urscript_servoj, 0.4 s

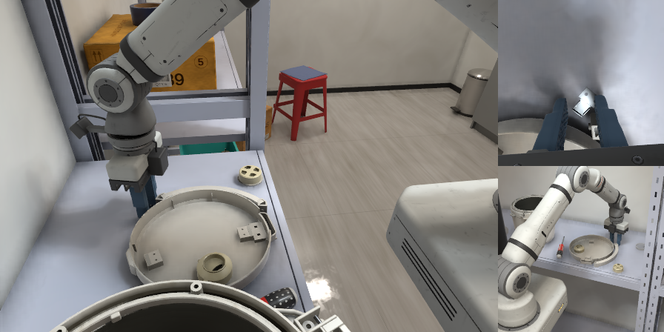R joints -75 51 78 0 51 0, 227 625 16, 0 0 -100, 97 -26 0, 27. Torso joints 554. Camera -240 512 408, 82 -12 -57, -14 -99 1
servoj([-1.3086, 0.8977, 1.3592, 0.0020, 0.8853, -0.0051])
rq_move(193)
set_torso([0.554])

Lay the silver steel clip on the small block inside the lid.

servoj([-1.3075, 0.9005, 1.3614, 0.0018, 0.8796, -0.0147])
rq_move(200)
